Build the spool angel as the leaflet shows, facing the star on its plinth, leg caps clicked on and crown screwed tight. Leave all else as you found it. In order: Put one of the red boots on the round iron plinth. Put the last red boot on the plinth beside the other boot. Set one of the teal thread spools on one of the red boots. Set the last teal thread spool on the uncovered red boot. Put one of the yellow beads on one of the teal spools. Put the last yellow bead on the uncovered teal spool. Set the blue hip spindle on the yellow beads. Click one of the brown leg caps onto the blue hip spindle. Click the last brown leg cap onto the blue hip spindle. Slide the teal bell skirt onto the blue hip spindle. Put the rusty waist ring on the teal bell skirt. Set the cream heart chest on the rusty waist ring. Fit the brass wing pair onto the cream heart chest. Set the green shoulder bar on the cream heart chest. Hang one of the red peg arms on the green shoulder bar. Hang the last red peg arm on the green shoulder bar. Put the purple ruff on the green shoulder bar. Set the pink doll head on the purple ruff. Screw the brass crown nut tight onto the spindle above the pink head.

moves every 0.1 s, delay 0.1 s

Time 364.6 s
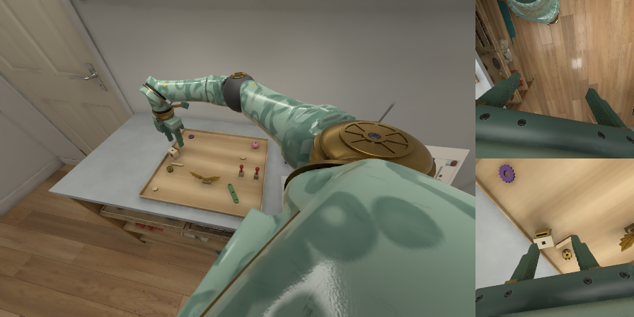C548 R436615374500600500584500446054e504550350 L406560217500600500444500417110e405513144 E445548

B515507500
B510505501
hold
hold
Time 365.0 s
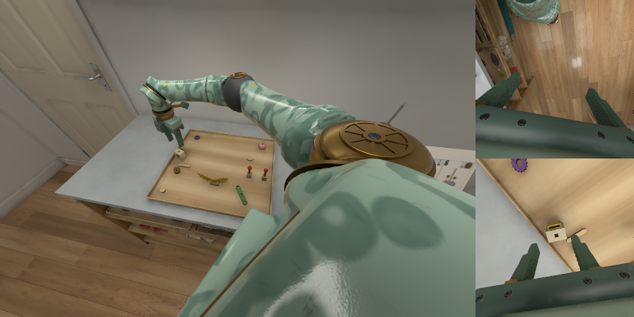C548 R436615374500600500584500446054e504550349 L406560217500600500444500417110e405513144 E445548

hold
hold
hold
R500506500
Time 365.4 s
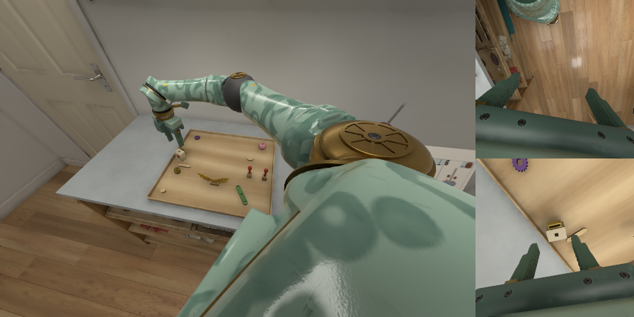C548 R436615374500600500584500446054e503550350 L406560217500600500444500417110e405513144 E445548

R500511500
R500512500
R500509500
R501505500
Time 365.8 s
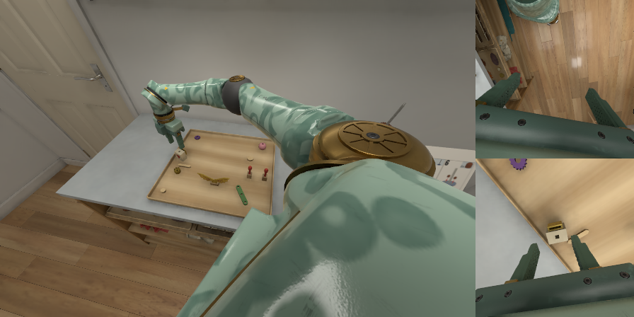C548 R435618374500600500584500446054e503552349 L406560217500600500444500417110e405513144 E445548

hold
hold
hold
R500510497
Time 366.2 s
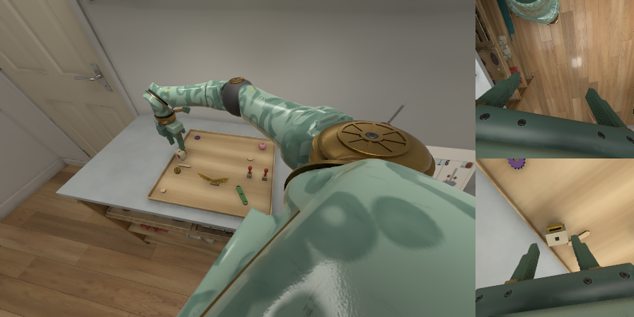C548 R436620374500600500584500446054e503552349 L406560217500600500444500417110e405513144 E445548

R500520495500499500500
R501524495
R501519498
R501514499
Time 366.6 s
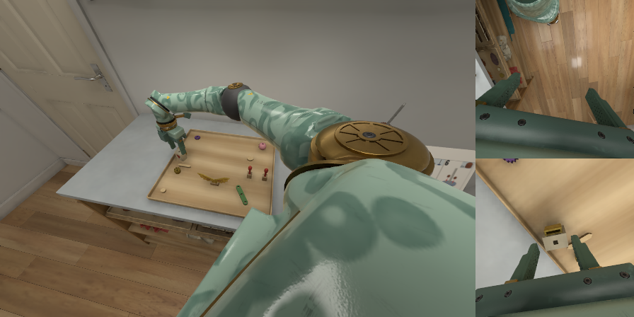C548 R436626373500600500584500446054e502556348 L406560217500600500444500417110e405513144 E445548

R500508500
R500504500
hold
hold
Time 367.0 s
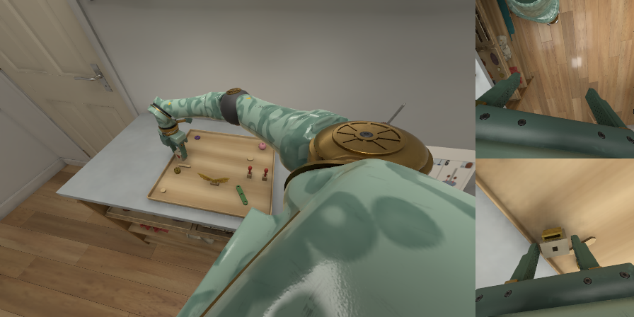C548 R436631373500600500584500446054e501558347 L406560217500600500444500417110e405513144 E445548

R501499500500500500479
hold
hold
hold
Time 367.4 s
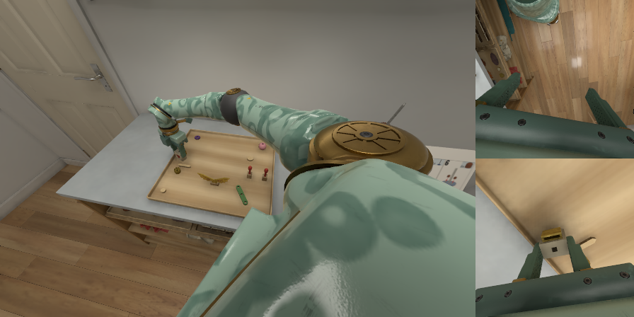C548 R436631373500600500584500446039e502558347 L406560217500600500444500417110e405513144 E445548

R500498499
R500491499500500500493
R500481500
R500469500
R500461500
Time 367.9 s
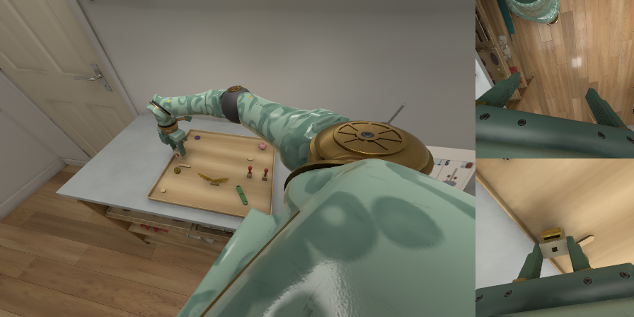C548 R436627373500600500584500446039e502556348 L406560217500600500444500417110e405513144 E445548

R501457500
R500457499
R500461499
R500469500
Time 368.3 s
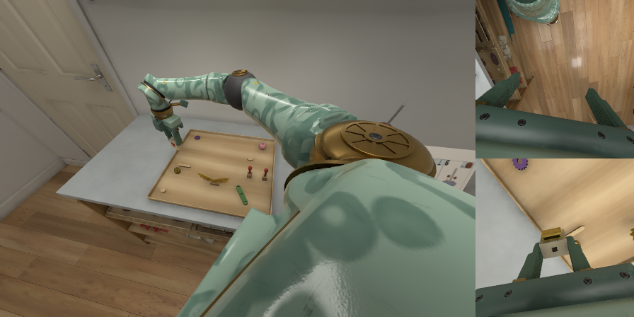C548 R436610373500600500584500446039e505547350 L406560217500600500444500417110e405513144 E445548

R501482500
R500493500
hold
hold
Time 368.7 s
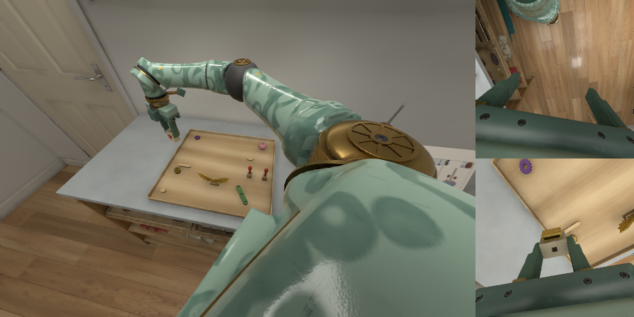C548 R436602373500600500584500446039e505543351 L406560217500600500444500417110e405513144 E445548

R501499499
R501493499e501494499 L501494499e501496500
R501484500e500485497 L501485499e502488499
R500476500e499478495 L502477499e502481499
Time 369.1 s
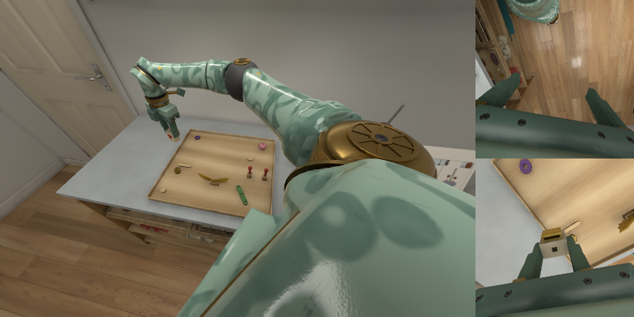C548 R436602372500600500584500446039e505542351 L406560217500600500444500417110e405513144 E445548

R501474499e499476494 L502475499e503479500
R501479499e499479494 L501478500e502481500
R500484500e498482494 L499483501e501483500
Re496486494 L499491501e500487500
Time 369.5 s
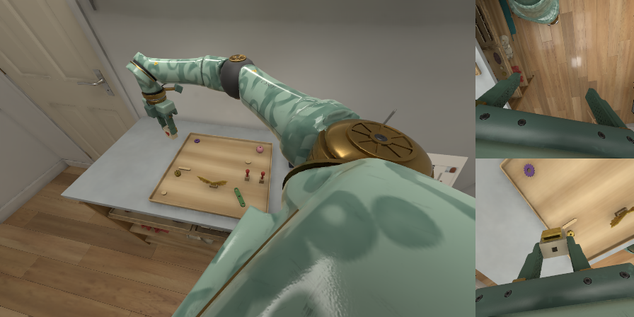C548 R434599374500600500584500446039e502541350 L404558219500600501444501417110e404513146 E445548

R500498500
hold
hold
hold
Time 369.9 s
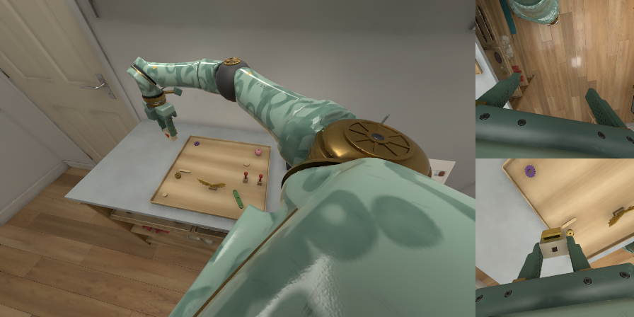C548 R432602375500600500585500447039e500542349 L403561220500600500444500417110e403514147 E445548

hold
B496498500
B486494500
B472488500
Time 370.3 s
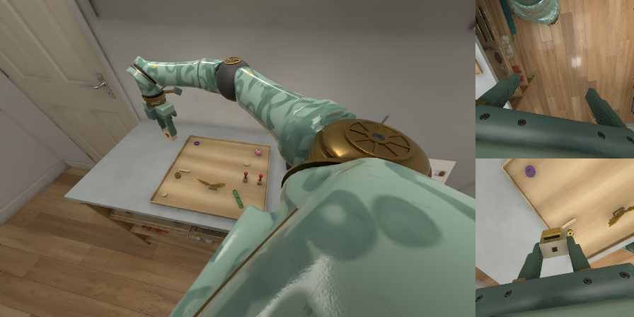C548 R433602375500600500584500447039e500542349 L403561220500600500444501417110e403514147 E445548

B461483500
B454480501
B452479501
L499500500 B455481500
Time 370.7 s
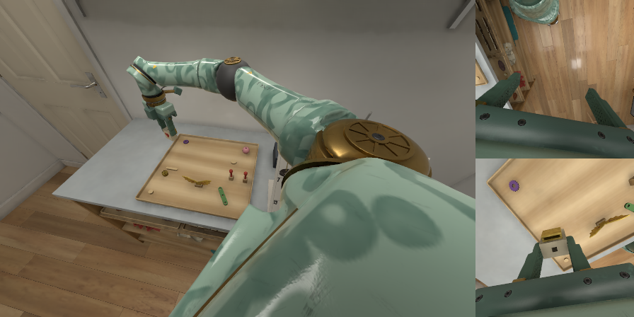C548 R432602375500600500584500446039e497542350 L403560220500600500444500417110e400514147 E445548

B465485500
B477490500
hold
hold
